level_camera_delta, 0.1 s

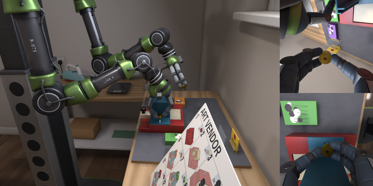R 64 410 740, -1 100 0, -100 -1 3, 14, tips 0 -16 145, 12 15 146, -12 15 146. L 165 303 784, 24 61 -75, 41 64 65, 14, tips 0 16 145, 12 -16 146, -12 -15 146. Base. Camera 506, -2 39 92, 100 5 0

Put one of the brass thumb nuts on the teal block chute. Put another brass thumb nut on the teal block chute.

R500500500500500500486t500511496i500488495m500492497 L466518523530540486486t500491496i500509497m500507497 B500500500
